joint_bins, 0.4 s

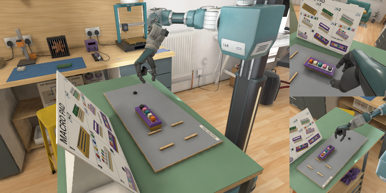R joints 93 58 -99 124 56 -49 89, 512 -60 156, 1 46 -89, 100 0 1, 19, tips 15 23 124, 15 70 125, 6 44 75, -10 40 66, -22 39 59. Torso joints 707. Base. Camera 846 636 501, -36 -80 -49, -90 44 -6

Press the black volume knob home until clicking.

done
